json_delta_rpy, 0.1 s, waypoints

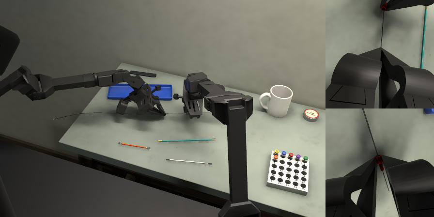R 514 -197 25, 26 14 -96, 84 45 29, 9. L 469 -112 25, 14 -64 -76, -90 -40 18, 0. Camera -542 -468 984, 71 25 -66, 35 -94 2

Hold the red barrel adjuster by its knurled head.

{"right": {"position": {"x": -0.7, "y": 4.0, "z": -4.3}, "rotation": {"roll": -3.4, "pitch": 5.2, "yaw": 0.9}, "grip": 0.10}, "left": {"position": {"x": -1.2, "y": 2.4, "z": -3.0}, "rotation": {"roll": 1.1, "pitch": 0.4, "yaw": 0.1}}}
